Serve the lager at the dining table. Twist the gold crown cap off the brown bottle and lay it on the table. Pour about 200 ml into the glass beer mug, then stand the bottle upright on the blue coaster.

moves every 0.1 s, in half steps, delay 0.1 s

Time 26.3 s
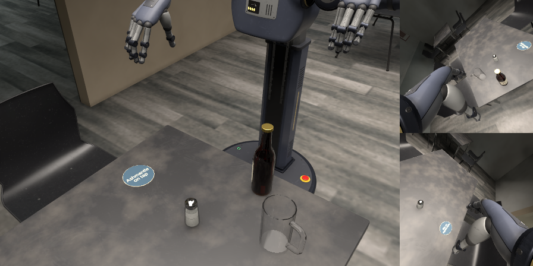C537 R471597469500600500436500423096t515488623i521606624m504606625r487607622l472604602e456565562 L581583449500600500564500577096t515512623i521394624m504394625r487393622l472396602e665572487

hold
R500504500 L500504500
R500516500e500518500 L500516500e500518500
R500534500e500534500 L500534500e500534500
R500548500e498546501 L500548500e500548500
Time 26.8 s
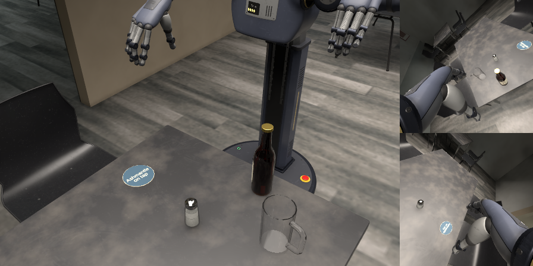C537 R471600469500600500436500423096t515488623i521606624m504606625r487607622l472604602e455566562 L581586449500600500564500577096t515512623i521394624m504394625r487393622l472396602e665573487

R500552500e498546501 L500552500e499554498
R498548501e498546501 L500548500e499550498
R498542501e500542500 L501544502e499544498
R500538500e500538500 L501538502e500538500
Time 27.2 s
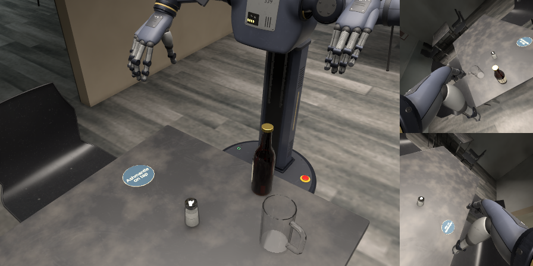C537 R471610469500600500436500423096t515488623i521606624m504606625r487607622l472604602e455576562 L581596449500600500564500577096t515512623i521394624m504394625r487393622l472396602e665584487

R501536502e500536500 L498534501e500534500
R500536500e500538500 L498536501e500534500
R500530500e502536499 L500532500e501530502
R500518500e504526499 L500516500e500516504
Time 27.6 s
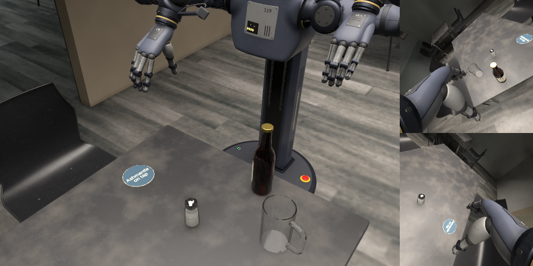C537 R471619469500600500436500423096t515488623i521606624m504606625r487607622l472604602e455586562 L581605449500600500564500577096t515512623i521394624m504394625r487393622l472396602e665594487

Le499502503
hold
L501500502
hold
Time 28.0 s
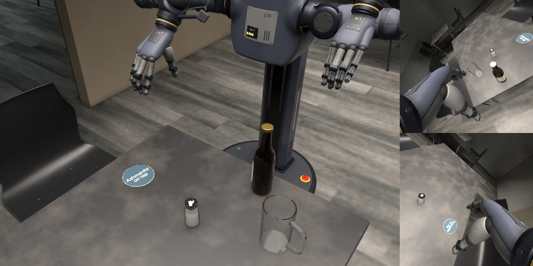C537 R471619469500600500436500423096t515488623i521606624m504606625r487607622l472604602e456587562 L581605449500600500564500577096t515512623i521394624m504394625r487393622l472396602e665594487

hold
Rm500497500
Ri498500500m500480498r500487501l500497502
Ri496500500m501453483r500460494l502476507
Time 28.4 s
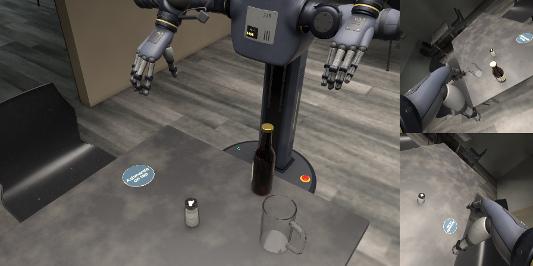C537 R471619469500600500436500423096t515488623i521606624m504600625r487604622l472604603e456587562 L581605449500600500564500577096t515512623i521394624m504394625r487393622l472396602e665594487

Ri495500500m502444459r502439468l506444494
Rm502460454r503449451l507439465
Ri498500500m501484467r502476453l504462454
Rm501497486r501495474l501490464
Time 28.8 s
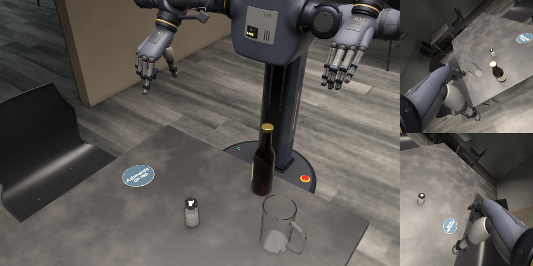C537 R471619469500600500436500423071t515488623i516604624m506544582r490541583l478540585e456587562 L581606449500600500564500577096t515512623i521394624m504394625r487393622l472396602e665594487

Rl500501488
Rt500501500i500498500r500500497l501501495 Lt500499500i500501500m500502500r500502500l500501501
R503500503496500495500t500510501i500490501 L497508499502498506500t500496501i500505501m500505500r500505500l500503502
R507500508491500488500t500513501i500488501 L494520496508496514500i500506501r500505500
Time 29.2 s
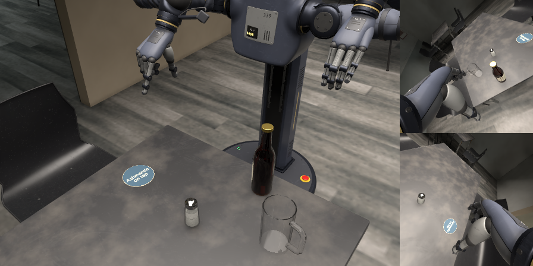C537 R471619469500600500436500423069t515489623i516603624m506543575r490540566l479539561e456587562 L581606449500600500564500577096t515511623i521395625m504395625r487394622l472396603e665594487

R511500513487500482500t500515501i500485501 L491532493511494524500t500494501i500505501m500505500r500505500l500503501
R515500516485500478500t500513500i500486500 L488540492515494529500t500494501m500501500r500504500l500503502
R517500517482500475500t500504500i500496500 L486546492516492530500t500498500m500501500r500501500l500499500
R517500517479500472500t500517499i500484499m500500498r500500498l500500498 L486548490516492532500t500495501i500503500m500502500r500501500l500501501
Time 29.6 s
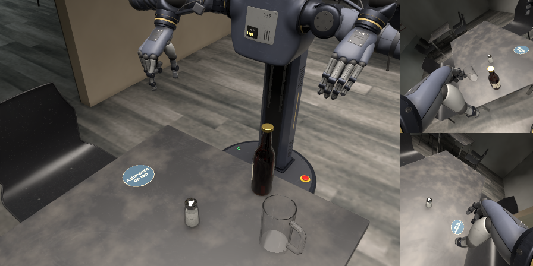C537 R474619472514599490436501423043t515506624i516585625m506543575r490540566l479539560e451590566 L578613448482598509560504580089t515504625i521401626m504400625r488401622l472400605e663612483

R518502519479498472500t500505500i500498500m499500500r501500500l500500499 L486550490517492534500t500501500i500500499m500501500l500499499
R519500521481498471500t501515499i501485499m500500499r500500499l500500499 L486550492517490534500m500502500l500501501
R520500520481500471500t500496500i500505500m500500501r500500501l500500501 L486550492516490532500i500498500m500501500
R520502518479500472500i499505500 L486550492516492532500
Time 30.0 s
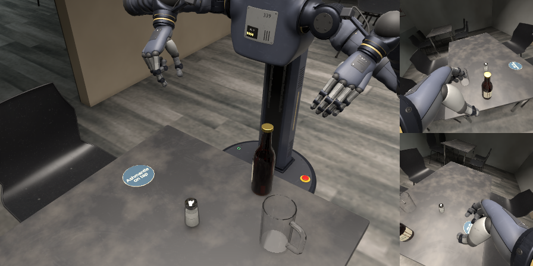C537 R479619475534591475437503423026t516518624i516575625m506543574r490540565l479539559e444598575 L574623446457588519553508584088t515504625i521402625m504401625r488401622l472401605e655639485

R518502519478500470500 L484552491517492534500
R518502519480498469500 L484552491517490534500
R518502519481498471500 L485552493517490534500
R520504518479500472500 L485552493517492534500
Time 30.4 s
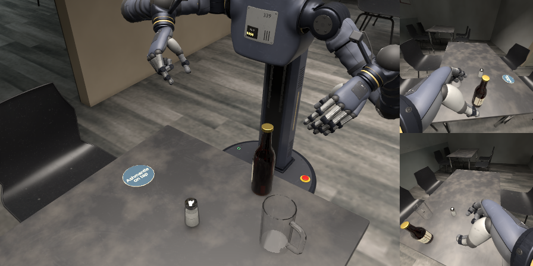C537 R484619478552577462438504422037t515511624i515582625m506543574r490540566l478539560e440606584 L570633444435572526545509589088t515505625i521401625m504402625r488401622l472401605e648659494

R520504518479500472500 L485554493517492534500
R520504518479500472500 L485554493517492534500
R520504518479500472500 L483556494517490534500
R522504518481498471500 L480556493517490534500
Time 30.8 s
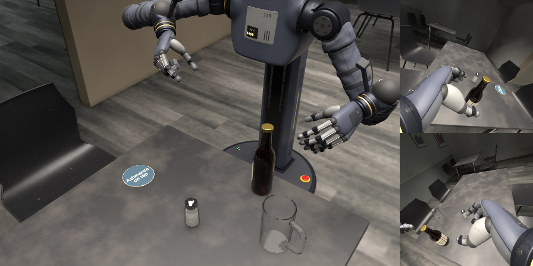C537 R489619482566558452438504421037t515511624i515582625m506543574r490540566l478539560e438616592 L566644443418549529538508592088t515505625i521401625m504402625r488401622l472401605e640673506

R521502516481498471500 L481558494517492534500
R518504514481500473500 L481558494517492534500
R516504515483500477500 L479560495516492532500
R518504513483500479500 L477560496516492530500
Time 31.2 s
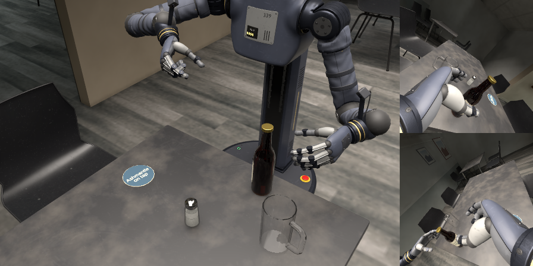C537 R494619485576534445440505420037t515511624i515582625m506543574r490540566l478539560e438628600 L561657441406520528529504596088t515505625i521401625m504402625r488401622l472401605e626685522

R515502511487500482500 L476560498515492529500e458520546
R512504508487500483500 L476562498512494525500e483510539
R512502508488500485500 L475562501508496516500e505502526
R511504507491498486500 L476558505e510500515
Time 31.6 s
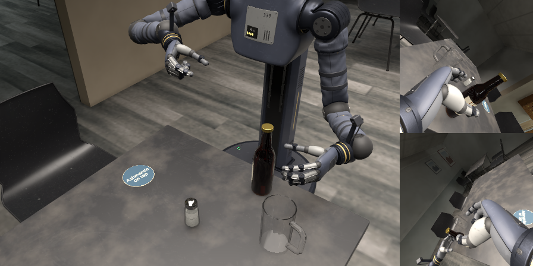C537 R497619487579518442440505420037t515511624i515582625m506543574r490540566l478539560e441637603 L555669441403501525525500597088t515505625i521401625m504402625r488401622l472401605e621687530

R506500504 L482538504e507500508
R501500502499500496500 L493516503e505500502
Le503500501
hold
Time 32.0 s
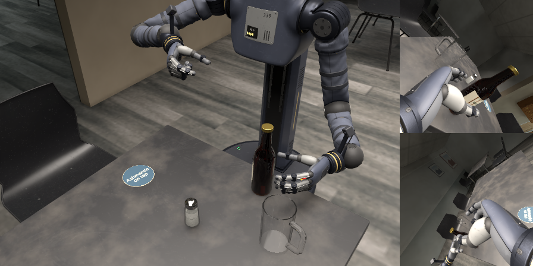C537 R497619488580514442441506419037t515511624i515582625m506543574r490540566l478539560e441639604 L553674442403500524524500597088t515505625i521401625m504402625r488401622l472401605e622687531

L500498500
hold
L494498500
L480498503
L463496505
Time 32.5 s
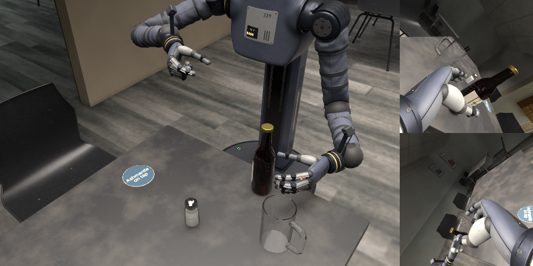C537 R497618488580514442441506419037t515511624i515582625m506543574r490540566l478539560e441639604 L551674442403501524524500597088t515505625i521401625m504402625r488401622l472401605e621687531

L452496508e497500499
L447498512t500496500i500505500m500505500r500505500l500502501e507498495
L451500512l501506503e499500498
L456500513t500491500i500509500m500510500r500510500l501507503e489502500
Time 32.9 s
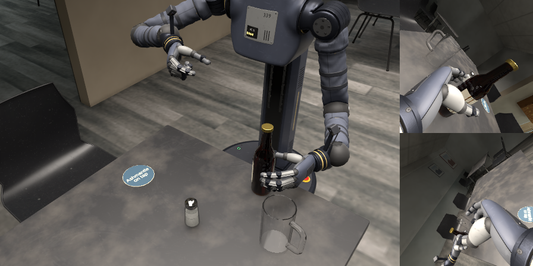C537 R497619488580514442441506419037t515511624i515582625m506543574r490540566l478539560e441639604 L541673444403500524524500597081t515502625i521406626m504405625r488405622l472403606e621687530

L461500510t500490500i500510500m500510500r500510500l501508503e495500498
L469500508t500491500i500504500m500505500r500505500e497500497
L484500504t500497500i500504500m500504500r500504500l500505501e497500499
L494500502t500498500i500502500l500501500e498500501
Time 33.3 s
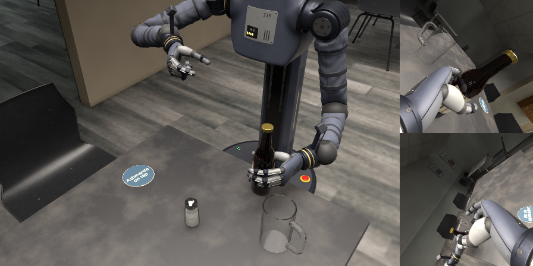C537 R497619488580514442441506419037t515511624i515582625m506543574r490540566l478539560e441639604 L534673446403500524524500597064t515492625i521413626m504413625r488413622l473411609e620687529

Lt500496500i500503500e501500502
Lt500485499i500508500m500505500r500505500l500501500
Lt502470495i500516499m500509499r500506500
Lt500499500i500503500m500504500r500504500l500505500
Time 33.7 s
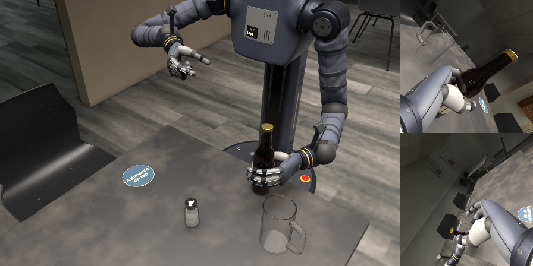C537 R497619488580514442441506419037t515511624i515582625m506543574r490540566l478539560e441639604 L534673446403501524524500597043t516479624i521422626m504419625r488418622l473413609e619687529

Lt499506500i500505500m500505500r500505500l500501500
Li500499500m500504500r500505500
Lm500505500r500505500l500498500
Lt500501500m500505500r500505500
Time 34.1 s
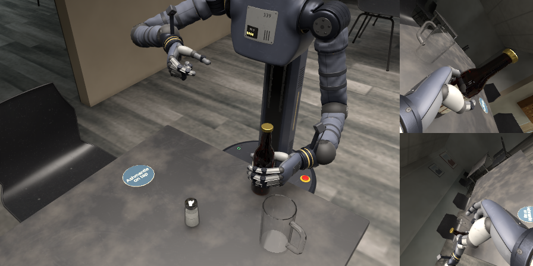C537 R497619488580514442441506419037t515511624i515582625m506543574r490540566l478539560e441639604 L534673446403500524524500597044t515484624i521425625m504425625r488423622l473414609e619687529

Lm500504500r500505500
Lm500505500r500505500
Lm500504500r500505500
Lm500504500r500505500
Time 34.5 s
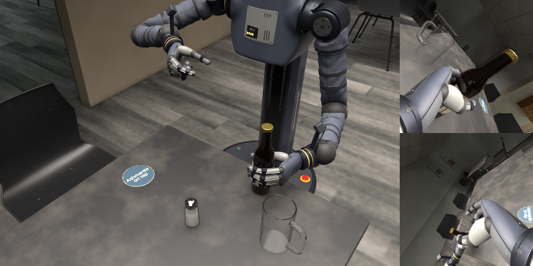C537 R497619488580514442441506419037t515511624i515582625m506543574r490540566l478539560e441639604 L534673446403500524524500597043t515485624i521424625m504430625r488429622l473413609e619687529

Lm500504500r500505500
Lm500504500r500505500
Lm500504500r500501500
Lm500504500r500499500
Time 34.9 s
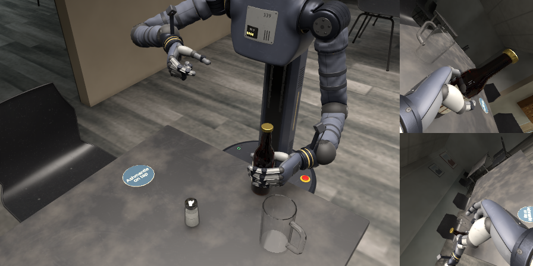C537 R497619488580514442441506419037t515511624i515582625m506543574r490540566l478539560e441639604 L534673446403500524524500597040t515485624i521424625m504436625r488434622l473413609e619687529

Lm500505500r500499500
Lm500505500
Lm500505500
Lt501488499i500505499m500502499r500502499l500501500
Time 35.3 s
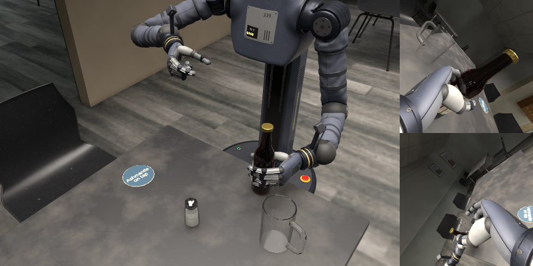C537 R497619488580514442441506419037t515511624i515582625m506543574r490540566l478539560e441639604 L534673446403500524524500597038t515485624i521424625m504440625r488433622l473413609e619687529

Lt502471494i500514498m500505497r500504499l500502500
Lt504457486i499521495m500509495r500505498l500503501
Lt503462485i499519494m500514493r500506498
Lt502464486i499520494m501517493r501507498l500502500e511498496
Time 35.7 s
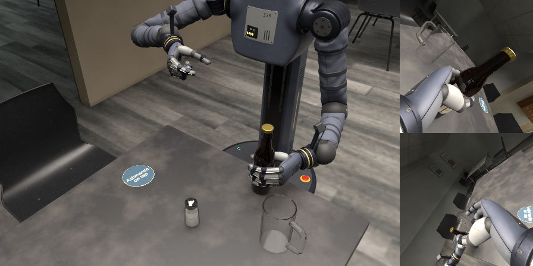C537 R497618488580514442441506419037t515511624i515582625m506543574r490540566l478539560e441639604 L534673446403500524524500597022t517473622i520432624m504440624r487435621l473415610e619687529

Li500518495l500501500e539490483
R502500499 Lm501515494e561480470
Ll500501500e569472463
Le564468461
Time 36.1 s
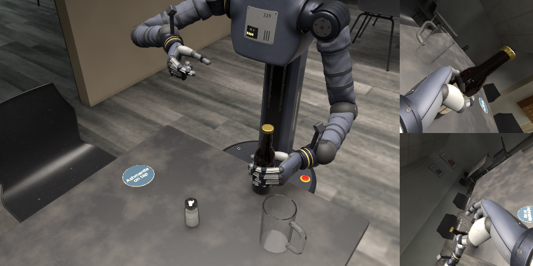C537 R498619488580514442441506419037t515511624i515582625m506543574r490540566l478539560e441639603 L534673446403501524524500597022t517474622i520432623m503441624r488436621l473416610e630684524

Le558466461
Lt500465487e550466462
Le542468465
R500502500 L499498498e535468468
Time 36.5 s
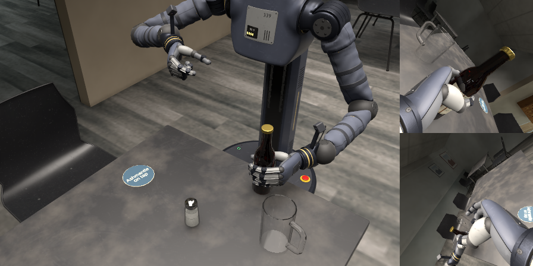C537 R498618488580514442441506419037t515511624i515582625m506543574r490540566l478539560e441639603 L534673446403501524524500597022t517474622i520432623m503441624r488436620l473417609e641677516

R503508497 L499482498e531470469
R506514493 L495464504501498502500e531468469
R509518495 L478452521499488503500
R509518496 L460452541498480501500t501466488l501501500
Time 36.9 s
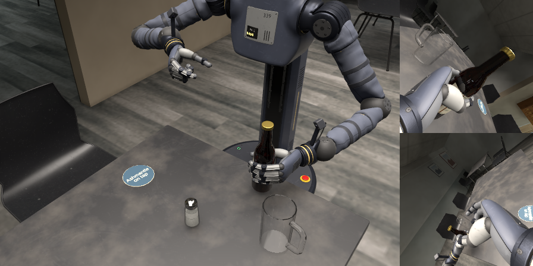C537 R499621486580514442441506419037t515511624i515582625m506543574r490540566l478539560e442641603 L532668447402500520520500598022t516474622i520432623m503441624r488436621l473417609e647670509

R511518496 L447462558498472501500e522430417
R510518492 L444476562500466500500e484470442
R512516491 L442490562501466497500e452524480
R512512493 L444488562501468497500e431556509
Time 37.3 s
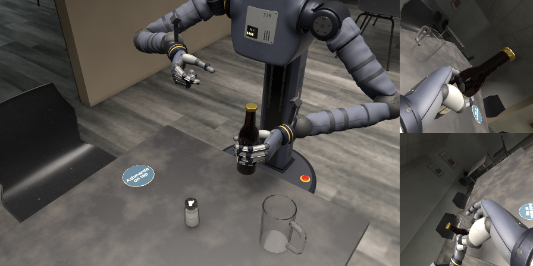C537 R501624485580514442441506419037t515511624i515582625m506543574r490540566l478539560e444643602 L522663457400499501501500600022t515474622i520432623m503441624r488436621l473417609e648662498

R514510492 L447490558499472498500e421572534
R514508492 L451488553499474498500e416572549
R512506493 L457492544500476500500e420560549
R511504494 L461492538500480500500t500466488l499500500
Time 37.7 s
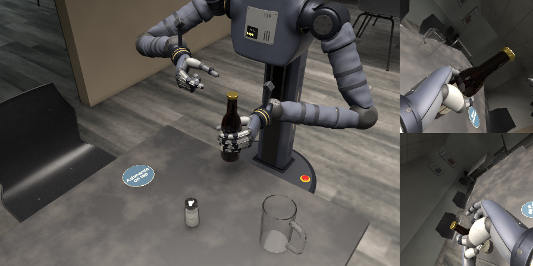C537 R504627483580514442441506419037t515511624i515582625m506543574r490540566l478539560e446647599 L511661468402500481481500598022t515474622i520432623m503441624r488436621l473417609e633676504

R512502493 L468492534499484498500
R511504494 L474492527499486498500
R505502496 L487496516
L496498506500498500500
